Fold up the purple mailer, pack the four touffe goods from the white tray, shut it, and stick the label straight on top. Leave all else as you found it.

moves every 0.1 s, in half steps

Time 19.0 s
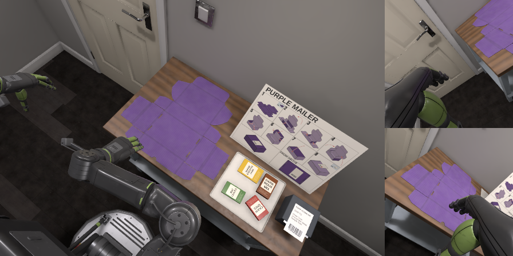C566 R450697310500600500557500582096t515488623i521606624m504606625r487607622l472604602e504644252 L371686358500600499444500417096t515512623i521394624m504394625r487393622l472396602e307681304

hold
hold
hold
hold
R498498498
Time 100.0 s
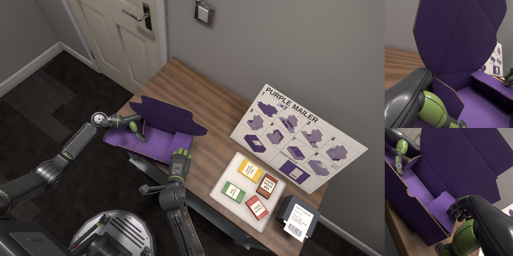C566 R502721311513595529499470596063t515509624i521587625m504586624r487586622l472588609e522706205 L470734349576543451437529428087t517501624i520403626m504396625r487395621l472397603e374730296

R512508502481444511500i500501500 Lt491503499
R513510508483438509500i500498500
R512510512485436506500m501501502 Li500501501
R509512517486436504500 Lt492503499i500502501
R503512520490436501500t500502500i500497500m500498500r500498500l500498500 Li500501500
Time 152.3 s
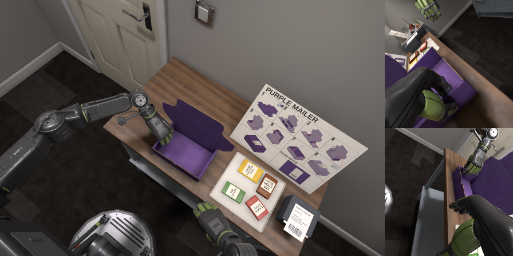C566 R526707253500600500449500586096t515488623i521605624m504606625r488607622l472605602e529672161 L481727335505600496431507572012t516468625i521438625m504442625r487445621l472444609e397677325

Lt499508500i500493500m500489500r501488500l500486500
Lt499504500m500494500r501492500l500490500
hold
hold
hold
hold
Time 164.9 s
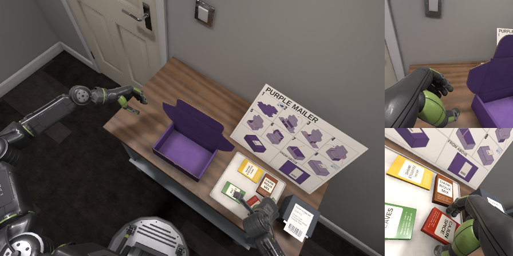C566 R583734271501600501582499557068t515505624i524589625m506588625r490540567l479539559e592680185 L461702362565571472448515416034t515478624i521428625m504429625r488428621l473426610e367670298

R500498500
Rt500512500i500488500m500488500
hold
Rt500512500i500489500m500489500
Rt500501500i500502500m500501500r500501499
Rt500506499i500501499m500500499r500500498l500500498
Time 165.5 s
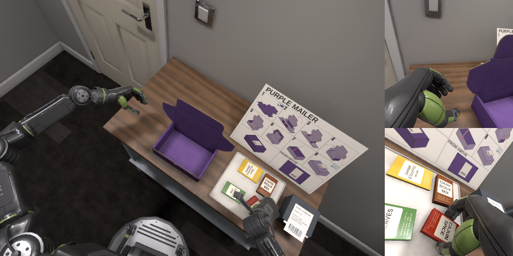C566 R583734271501600501582499557053t515512625i524580626m506580626r490540566l479539559e592680185 L461702362565571472448515416034t515478624i521428625m504429625r488428621l473426610e367670298

Rt501511499i499499500m500498499r500500497
Rt500509499i499496500m500496499r500500497l501500497
Rt500510499i499492500m500492499r500500497
Ri500492499r500500497l501501497
Rt500510499m500492499r500500497
Rt500511499r500500497l500500498
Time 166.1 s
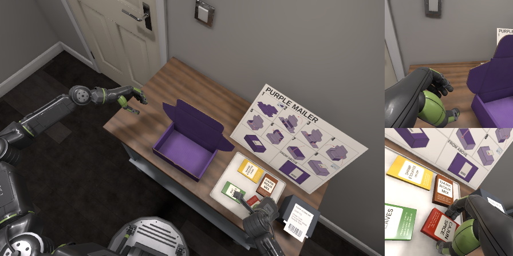C566 R583734271501600501582499557051t515514624i524579625m506579625r490540561l479540555e592680185 L461702362565571472448515416034t515478624i521428625m504429625r488428621l473426610e367670298

Rt501512499i500495500m500494499r500500497l500500498
R502494500
R500490500
R500480498r500501498l500501499
R500468498e504484499
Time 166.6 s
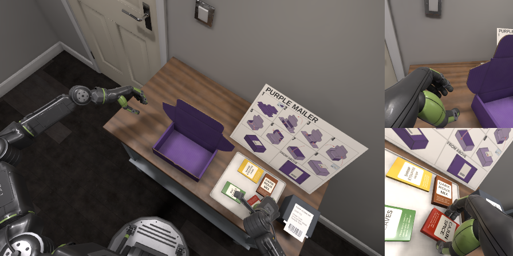C566 R583732271501600501582499557051t515514624i524579626m506579625r490540558l479540553e592680185 L461702362565571472448515416034t515478624i521428625m504429625r488428621l473426610e367670298

R500462498
R500464498r500501499l500501499
R500474498
R498486498
Rr499501499
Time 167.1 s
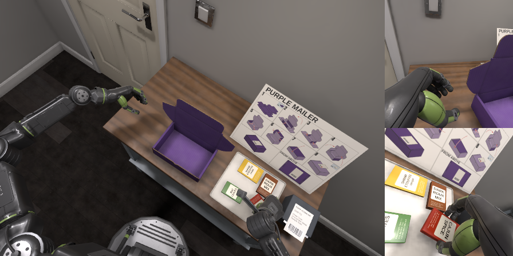C566 R583725271501600501582499557051t515514624i524579626m506579625r490541557l478541551e592677185 L461702362565571473448515416034t515478624i521428625m504429625r488428621l473426610e367670298

hold
R500498498
hold
hold
R502498498
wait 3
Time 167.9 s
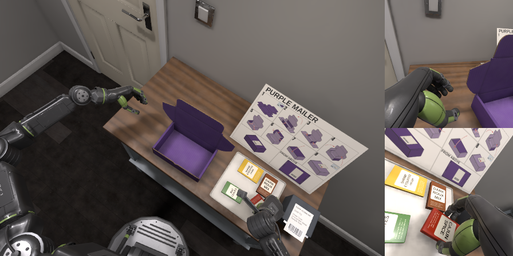C566 R583725271501600501582499557051t515514624i524579626m506579625r490542556l478542551e592677185 L461702362565571472448515416034t515478624i521428625m504429625r488428621l473426610e367670298

R492484503
R483468509
R468460519500492500500
R454460529500480500500
R452470531500462500500
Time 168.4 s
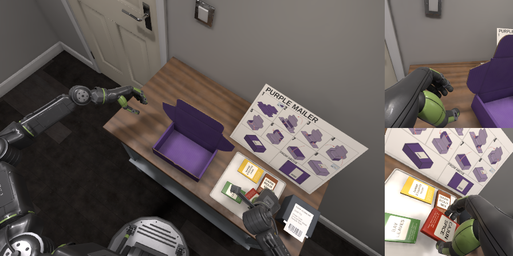C566 R575717276501600501575499566051t515514624i524579626m506579625r490542556l478542551e592679191 L461702362565571473448515416034t515478624i521428625m504429625r488428621l473426610e367670298

R456484529500446500500
R457490526500440500500
R459492526500438502500
R460492528500436502500
R462492528500436502500
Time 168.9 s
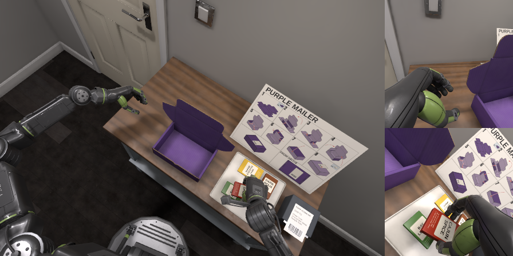C566 R564714284501600501526499597051t515514624i524579626m506579625r490542556l478542551e593679192 L461702362565571473448515416034t515478624i521428625m504429625r488428621l473426610e367670298

R460492528500438502500
R460490528500438502500
R460492528500438500500
R461492526500436500500
R461492526500436502500e493510548
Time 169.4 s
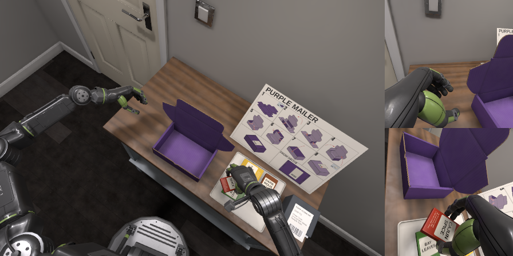C566 R553712293500600501466499594051t515514624i524579626m506579625r490542556l478542551e592682201 L461702362565571472448515416034t515478624i521428625m504429625r488428621l473426610e367670298

R460492528500438502500e490510556
R460492528500438500500
R460492528500438500500
R456492531500444500500
R447494538500452500500
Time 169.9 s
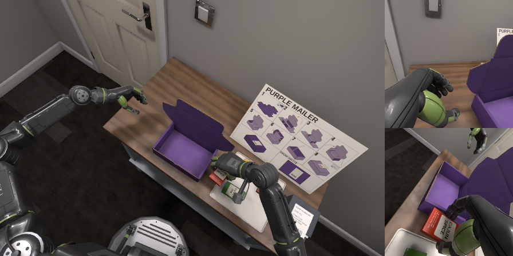C566 R541710302499600501421498562051t515514624i524579626m506579625r490542556l478542551e587686219 L461702362565571472448515416034t515478624i521428625m504429625r488428621l473426610e367670298

R435496550500472500500
R424500560502490500500
R418502565
R422508560
R440530545500500500500
